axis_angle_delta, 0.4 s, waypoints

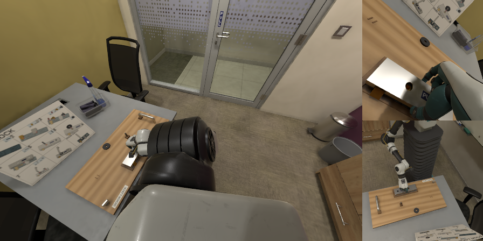R 332 -404 53, 1 0 -100, 97 -25 1, 37, tips 15 10 124, 15 79 125, 7 45 63, -10 43 56, -22 42 51. Base. Head -83 51. Camera -2 -81 796, 8 -63 -78, -99 -12 0

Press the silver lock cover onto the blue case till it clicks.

position: 0.0 0.0 -0.9; gripper: 2.1; thumb: 0.1 2.2 -0.3; index: 0.2 -2.1 -0.4; middle: 0.0 0.0 0.0; ring: 0.0 0.0 0.0; little: 0.0 0.0 0.0
